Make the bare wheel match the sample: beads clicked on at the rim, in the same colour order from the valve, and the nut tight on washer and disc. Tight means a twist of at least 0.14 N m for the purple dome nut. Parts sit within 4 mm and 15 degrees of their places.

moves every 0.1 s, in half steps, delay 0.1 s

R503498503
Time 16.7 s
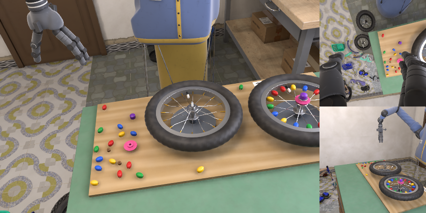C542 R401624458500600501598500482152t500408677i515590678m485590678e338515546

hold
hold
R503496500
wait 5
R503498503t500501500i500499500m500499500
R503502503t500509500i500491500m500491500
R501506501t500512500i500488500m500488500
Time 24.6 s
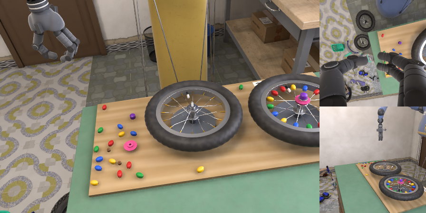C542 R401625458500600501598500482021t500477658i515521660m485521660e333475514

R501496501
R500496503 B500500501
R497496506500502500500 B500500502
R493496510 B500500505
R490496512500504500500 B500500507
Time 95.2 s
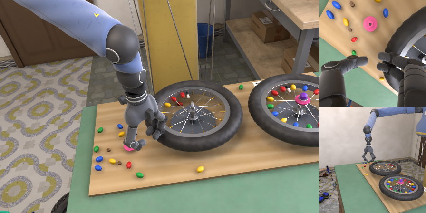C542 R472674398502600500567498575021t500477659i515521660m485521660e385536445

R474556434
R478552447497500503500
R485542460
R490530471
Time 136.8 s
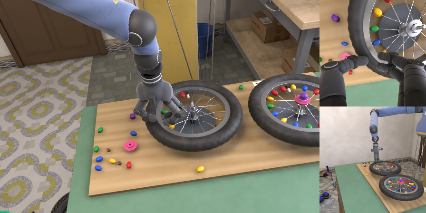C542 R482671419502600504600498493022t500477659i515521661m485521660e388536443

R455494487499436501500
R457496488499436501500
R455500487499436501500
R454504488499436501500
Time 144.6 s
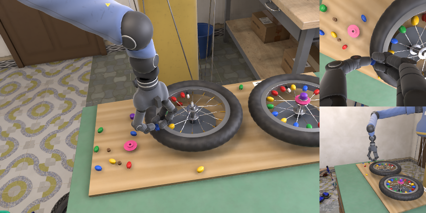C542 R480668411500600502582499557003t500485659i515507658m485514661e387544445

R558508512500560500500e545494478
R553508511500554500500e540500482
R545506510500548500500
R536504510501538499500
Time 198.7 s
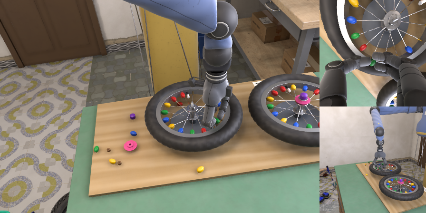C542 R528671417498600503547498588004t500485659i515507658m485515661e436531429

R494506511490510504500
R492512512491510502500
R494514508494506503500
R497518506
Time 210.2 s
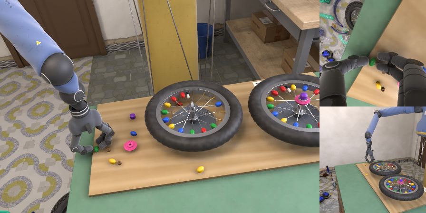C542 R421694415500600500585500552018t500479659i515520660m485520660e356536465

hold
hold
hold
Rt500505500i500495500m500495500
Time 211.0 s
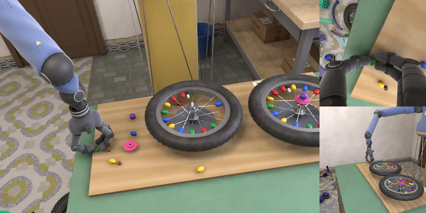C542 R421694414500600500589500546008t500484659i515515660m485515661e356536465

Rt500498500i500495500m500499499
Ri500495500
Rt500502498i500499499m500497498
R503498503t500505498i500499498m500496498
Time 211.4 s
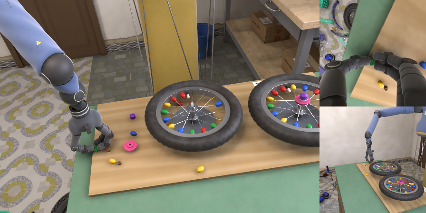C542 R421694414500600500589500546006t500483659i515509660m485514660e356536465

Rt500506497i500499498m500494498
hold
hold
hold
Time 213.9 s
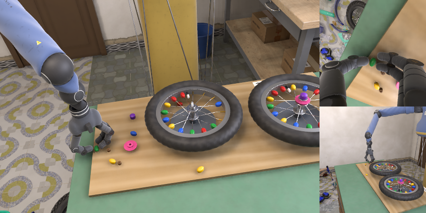C542 R421695415500600500580500560018t500479658i515520660m485519660e356536465

hold
hold
Rt500505500i500495500m500495500
hold
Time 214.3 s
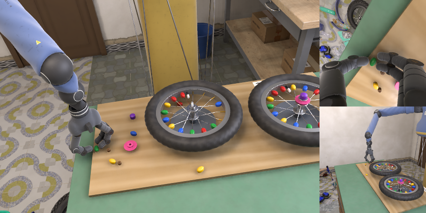C542 R421694415500600500578500562018t500479658i515520660m485519660e356535465

Ri500495500m500495500
Rt500503500i500495500m500495500
Rt500503500i500495500m500495500
Rt500498500i500495500m500501500
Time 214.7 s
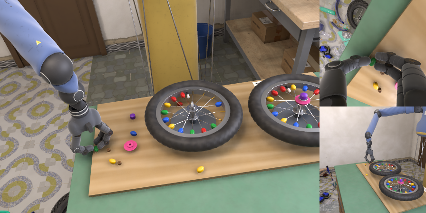C542 R421694415500600500578500562008t500483659i515514660m485515660e356535465

Ri500495500m500501499
Rt500501499i500500499m500498499
Rt500504499i500500499m500496499
Rt500506498i500499499m500495499
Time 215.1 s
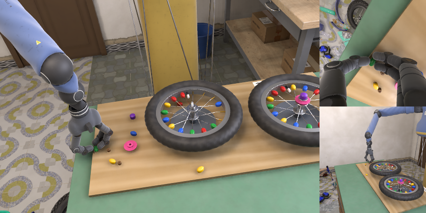C542 R421694415500600500578500562007t500482659i515509660m485514660e356535465

Rt500501500i500500501m500499500
Rt500502498i500499500m500497498
Rt500504497i500498499m500496497
Rt500505497m500495497
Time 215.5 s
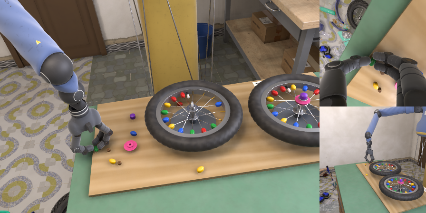C542 R421694415500600500578500562006t500483659i515509660m485514661e356535465

Ri500497499
hold
Rm500494497
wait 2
R506484503500498500500
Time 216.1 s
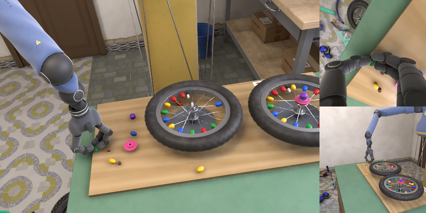C542 R421694415500600500578500562004t500484658i515506658m485515660e356535465

R514470503
R534460504500494500500
R558458507500488500500e521482478
R582454506500484500500
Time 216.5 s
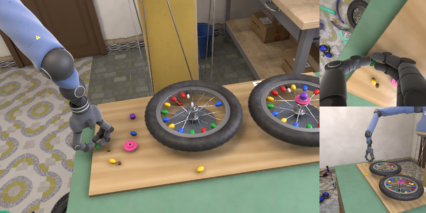C542 R424690415500600500577500564004t500484658i515506658m485515660e356533465

R597452508501480501500
R604452510501478501500
R607452510501478501500e561484452
R607450510501478501500e566478450
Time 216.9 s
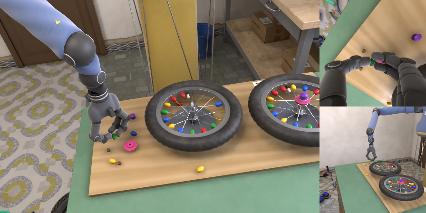C542 R443681417500600500567500574004t500484658i515506658m485515661e364530457

R607450510501478501500e566480453
R609454512500480500500e570484455
R609458509500478500500
R611472509501478501500
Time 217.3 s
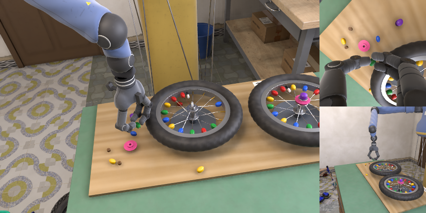C542 R465671419500600500555500583004t500484658i515506658m485515661e379525447

R616484510503476500500
R618490510503476500500e601504456
R616490510501476501500e604498459
R616490510500478500500e603502465
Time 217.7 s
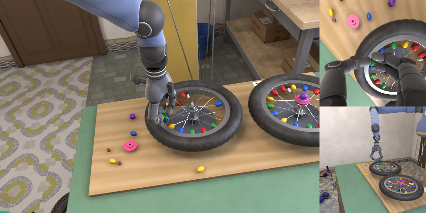C542 R488667421499600502540499592004t500484658i515506658m485515661e398525438

R616492513500478500500e603508470
R616498510500478500500e609508473
R613508510500476500500
R602516510500480500500
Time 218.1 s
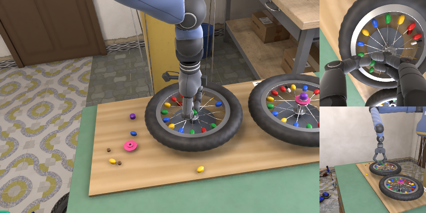C542 R513666423498600502525499597004t500484658i515506658m485515661e421525431

R589518508500482500500
R566518507499486499500
R548512505497490500500
R525504504
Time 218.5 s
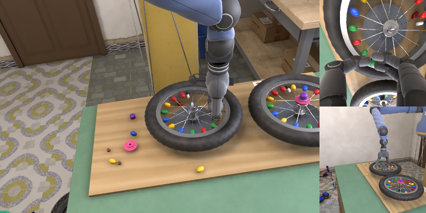C542 R531670424498600502511498599004t500484658i515506658m485515661e440529429

hold
Rt500505498m500493496
hold
R500498503
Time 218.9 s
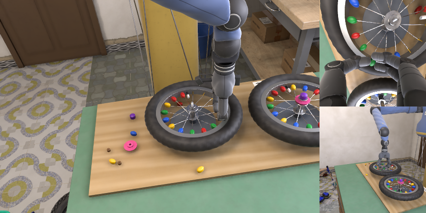C542 R534671425497600501509499600004t500484658i515506658m485515661e443530429

R494502505497500500500
R490508509493498498500
R490512509492498500500
R493516507494500500500
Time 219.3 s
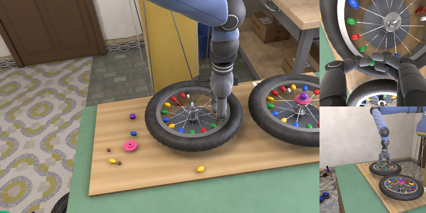C542 R533672425498600500509500600003t500484659i515506658m485515661e442530429

R498518504497500500500e506508500
R500520503e504514502
R503518500e504514502
R501516501
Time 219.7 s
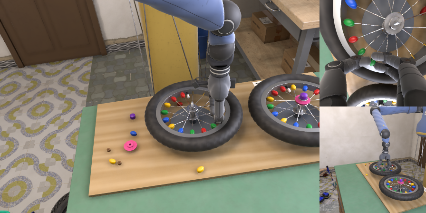C542 R532676426498600496509504600003t500484659i515506658m485515661e442532429

R501508501
hold
hold
Rt500503498m500494497
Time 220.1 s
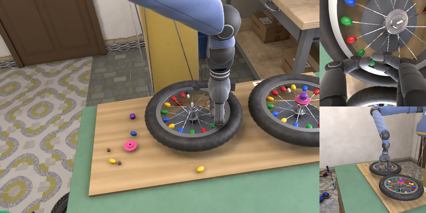C542 R532679426498600496509504600003t500484659i515506658m485515660e442534429

Rt500501499m500498499
Rt500499500i500501500m500501500
Rt500498500i500502500m500502500
Rt500496500i500504500m500504500
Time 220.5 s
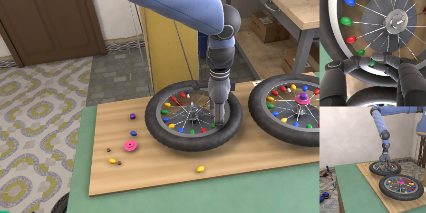C542 R532679426498600496508504600004t500484659i515506658m485515661e442534429

Rt500494500i500505500m500505500
Ri500509501m500502500
Rt500496501i500508502
Rt500497501i500506501
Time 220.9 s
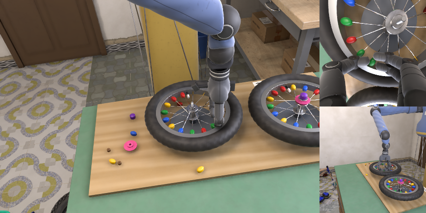C542 R532679426498600496509504600011t500481658i515510658m485519661e442534429

Ri500504501
R501498501500502500500
R500492503503508503500t500498502i500503502
R498486504507514505500i500502501
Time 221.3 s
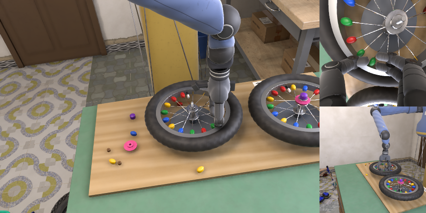C542 R532679426498600496509504600016t500479658i515517659m485519661e442534429

R498486504508518503500t500501500
R498490504508518503500t500503500i500500499
R500496503506512503500t500503499
Ri500499500
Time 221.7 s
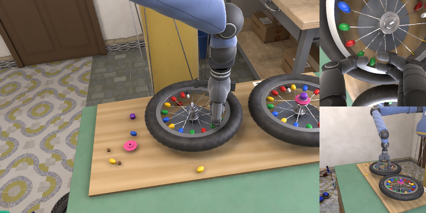C542 R531677426496600502521499598018t500479659i515519660m485519660e442534429

R501498504
Rt500504500i500496500m500495499
Ri500495500
Rt500504500i500495500m500495500
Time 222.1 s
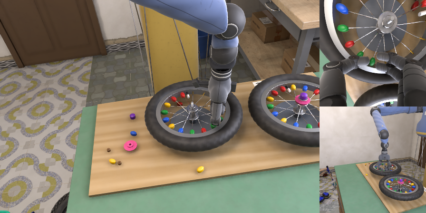C542 R531677426495600503522499597014t500481658i515517660m485518660e443534429

Rt500504500i500495500m500495500
Ri500495500m500495500
Rt500504500i500495500m500495500
Rt500504500i500495500m500495500
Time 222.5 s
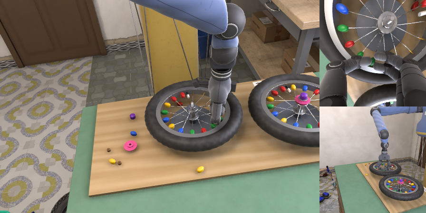C542 R531677426495600503522499597002t500486659i515511660m485511660e443534429

Rt500504500i500497500
R501498501t500500499i500499500m500499500
R501506501t500502499i500498499m500498499
R501514501t500504497i500496498m500497498
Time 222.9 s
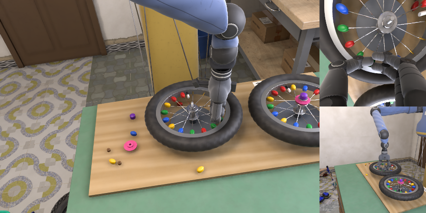C542 R531677426495600503522499597000t500490659i515507660m485507660e443534429

R500518503i500496498m500496498
R501518501
R500518500
R500518500
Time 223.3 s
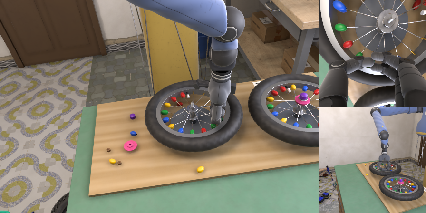C542 R531679427495600503522498597000t500492656i515505659m485505657e443536430

hold
Rm500498502
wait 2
R499496499t500500502i500500499m500500503
R494476497t500494503i500507501m500506504
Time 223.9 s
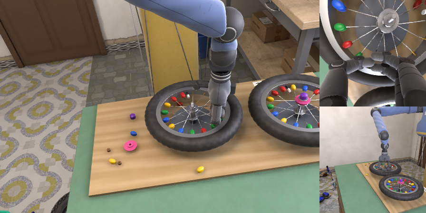C542 R531679427496600502522499598000t500493655i515505659m485505656e443536430

R475456493501498501500t500487503i500513501m500514503
R449440489500494500500t500486503i500515501m500515501e448452499
R426442484499490499500t500491501i500511501e429448503
R409452478499488499500t500496500
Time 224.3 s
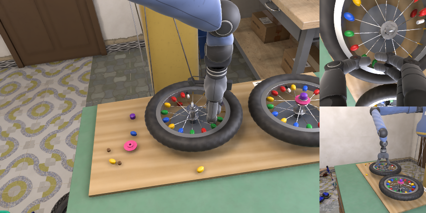C542 R526672424495600503520498598012t500481659i515516659m485516660e437530429

R399476473500486500500
R395496472500486500500
R394510470500486500500e411494522
R394510470499486499500e416490523
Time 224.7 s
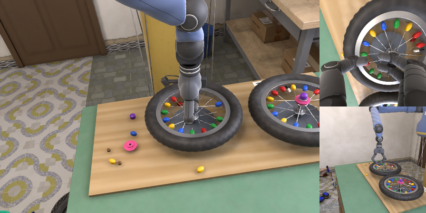C542 R505667419496600501511499599021t500477659i515521660m485521660e418524432

R394510470499486499500e414492528
R394510473499486499500e418498529
R394512473499486499500e422500531
R395520472500486497500e421520535
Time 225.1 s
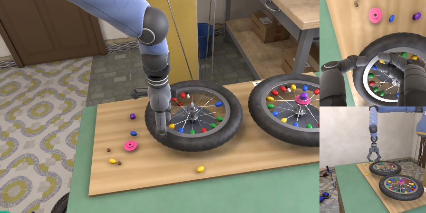C542 R483669411497600501500499600021t500477659i515521660m485521660e399521437

R398530472500486497500e418536541
R401542475499488499500e435538536
R403546475497488500500
R408544474499488499500
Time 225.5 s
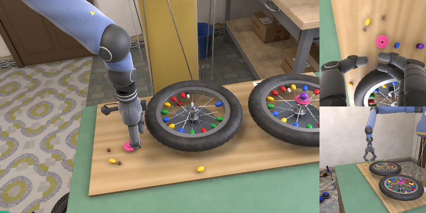C542 R461676405499600501490499600021t500477659i515521660m485521660e383526445

R415542478499488499500
R424534480497490500500e459538529
R443526485497494500500e468540524
R458518490499496499500
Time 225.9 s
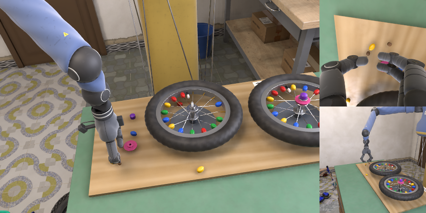C542 R443685399500600501482499598021t500477659i515521660m485521660e374531450

R480506494
hold
hold
hold
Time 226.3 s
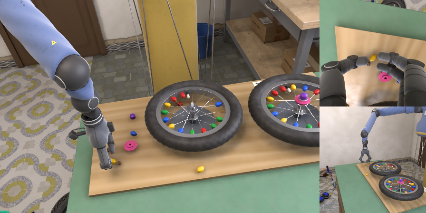C542 R437688398501600500480500598021t500477659i515521660m485521660e371533453

hold
R500496503500488500500
R501496504499476501500
R503496503499464501500
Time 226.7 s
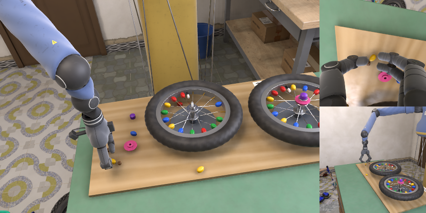C542 R437688398501600500477500597021t500477659i515521660m485521660e371533453

R504496504500454500500
R503496503500446500500e504510499
R503496506500440500500
R501498507500438500500
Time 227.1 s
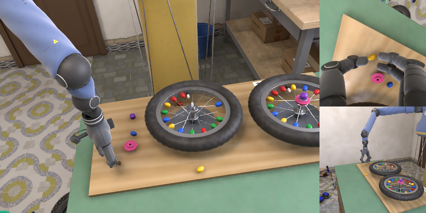C542 R438688398500600500447500585021t500477659i515521660m485521660e372532452

R504496504499436501500e501506499
R503496503499436501500e497514503
R501498504500436500500
R501496504500438500500
